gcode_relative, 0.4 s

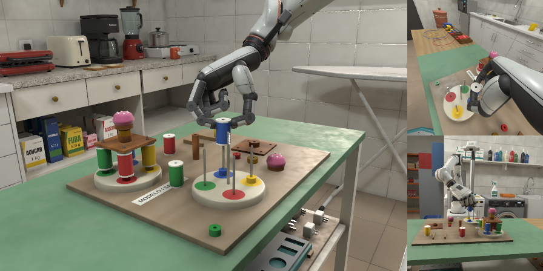R 539 62 132, -27 36 -89, 79 61 1, 13, tips 24 42 154, 25 88 156, 9 64 89, -15 61 79, -31 60 72. Camera 157 641 339, 57 -76 -30, -81 -59 -2

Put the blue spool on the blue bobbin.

G91 G1 X-0.2 Y0.1 Z-40.0 A0.0 B0.0 C0.0 S0.0
